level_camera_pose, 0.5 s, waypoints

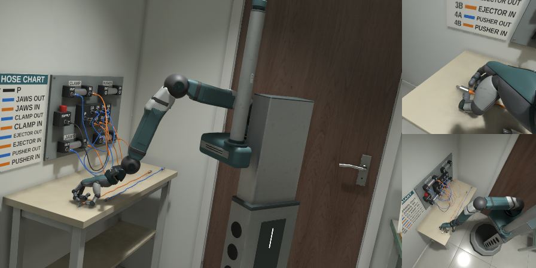R -368 596 1461, -22 85 -48, -95 -7 31, 12, tips 17 28 107, 17 66 108, 6 43 74. Base. Camera 602, 3 18 98, 99 -15 0
R408649615478585452405493531012t500500500i500500500m500500500 B500500500

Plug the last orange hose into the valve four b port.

R408652614479585452405493531012
